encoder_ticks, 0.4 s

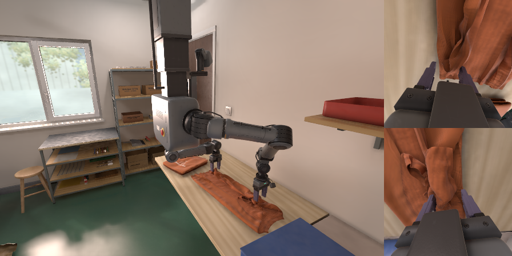R joints 84 36 -125 94 -52 -7 50, 447 -239 854, 0 0 -100, 99 11 0, 64. L joints -2 3 -10 102 13 -100 -87, 412 212 843, -1 0 -100, -99 -12 1, 58. Torso joints 523. Base. Camera -357 -954 1587, 42 87 -27, 90 -44 -2
3003,2458,627,3113,1457,1968,2621,64,2020,2078,1938,3207,2198,916,1064,58,523,0,0,2048

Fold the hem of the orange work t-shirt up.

3003,2458,627,3113,1457,1968,2621,26,2020,2079,1938,3208,2197,915,1064,14,523,0,0,2048
